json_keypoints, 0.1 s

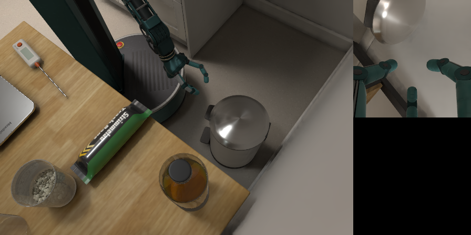R 318 -319 546, 63 -61 -48, 45 -22 87, 56, tips 0 -37 153, 31 18 152, -31 18 152. Camera 297 -823 1412, -7 41 -91, 99 -9 -12
{"arm": {"points": [242.3, -245.8, 603.4, 300.6, -310.6, 512.6, 334.7, -327.7, 578.6], "thumb": [0.0, -36.6, 152.7], "index": [31.4, 18.1, 152.3], "middle": [-31.5, 18.2, 152.3]}}

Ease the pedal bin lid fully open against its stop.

{"arm": {"points": [242.3, -245.8, 582.2, 300.6, -310.6, 491.4, 334.6, -327.7, 557.2], "index": [31.6, 17.8, 153.0], "middle": [-31.7, 17.8, 153.0]}}
